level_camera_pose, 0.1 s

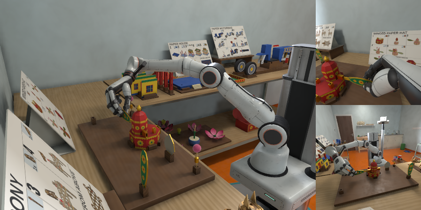R -164 445 1029, 23 77 -60, -86 -13 -49, 0, tips 21 56 176, 34 76 177, 8 74 178, -14 61 79, -31 59 72. Base. Camera 542, 0 37 93, 100 0 0
R459611507523577440414487451000t500500500i500500500m500500500r500500500l500500500 B500500500

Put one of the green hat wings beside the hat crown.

R459611507522577440414486451000t502517494i498492497m500492496r500500499l501500501
